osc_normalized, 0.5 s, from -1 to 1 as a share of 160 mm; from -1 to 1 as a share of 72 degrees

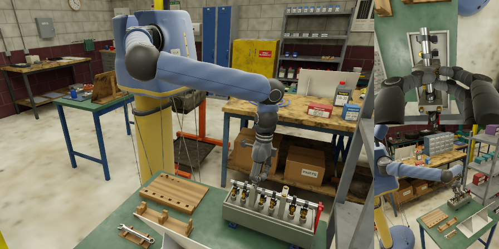R 833 -331 176, 0 0 -100, -9 100 0, 0, tips 0 -14 160, 15 14 162, -15 4 157. Camera 1124 -1098 763, -59 70 -41, 77 64 -2

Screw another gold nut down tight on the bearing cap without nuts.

[-0.018, -0.035, -0.003, 0.000, 0.002, -0.724, 0.99, 0.000, 0.000, 0.000, 0.000, 0.000, 0.000, 0.000, 0.000, 0.000]
